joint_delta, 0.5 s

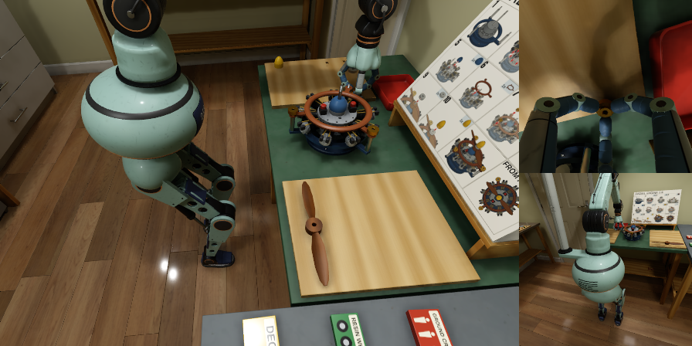R joints -1 43 89 0 40 48, 535 5 826, -1 0 -100, 68 -73 -1, 20, tips 0 -18 131, 15 8 131, -15 9 132. Torso joints 268. Base. Camera 204 -758 1342, 2 67 -74, 100 -8 -4

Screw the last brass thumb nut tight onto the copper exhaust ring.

R499507501500492501485t500506496i494496496m505496497 B500500500
